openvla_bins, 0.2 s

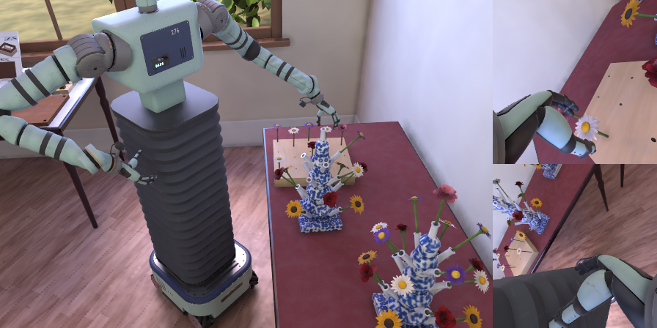R -334 2 1325, 43 -37 82, 43 89 18, 81, tips 13 -10 103, 18 89 104, 3 90 105. L 354 -171 1730, 6 80 60, -92 -19 34, 54, tips 12 -5 105, 20 -72 105, 5 -72 105. Base. Camera 1781, -6 -80 -60

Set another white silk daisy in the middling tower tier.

128 128 128 128 128 128 255 128 128 128 128 128 128 128 128 128 129 134 133 128 128 128 164 128 128 128 128 128 128 128 129 128 128 128 128
